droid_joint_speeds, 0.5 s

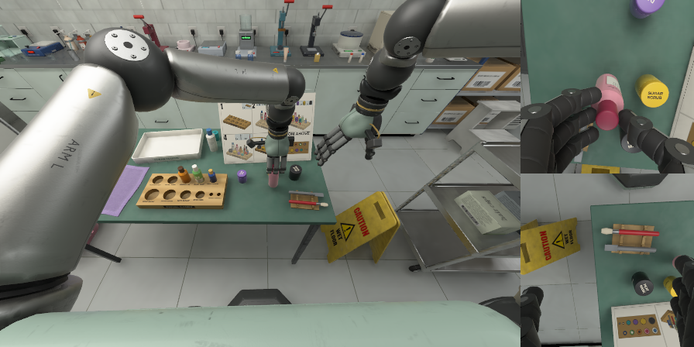R joints -41 139 51 110 -74 32 61, 496 -261 255, 0 0 -100, 0 100 0, 126, tips 0 -75 145, 23 74 147, 0 74 147, -23 74 147. L joints 111 -7 -117 72 -68 29 -11, 563 -66 140, 0 0 -100, 100 1 0, 19, tips 0 19 145, 23 -15 146, 0 -18 147, -23 -15 146. Torso joints 712. Base. Camera 133 -4 614, 64 -1 -77, -2 -100 0

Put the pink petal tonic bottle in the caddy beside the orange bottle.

[0.00, 0.00, 0.00, 0.00, 0.00, 0.00, 0.00, 0.00, 0.000, 0.000, 0.000, 0.000, 0.000, 0.000, 0.000, 0.000, 0.000, 0.000, 0.000, 0.000, 0.17, 0.38, 0.07, 0.43, -0.05, -0.03, 0.01, 0.97, 0.000, -0.004, 0.000, 0.000, 0.002, 0.000, 0.000, 0.005, 0.000, 0.000, 0.002, 0.000, -0.001, 0.000, 0.000, 0.000]
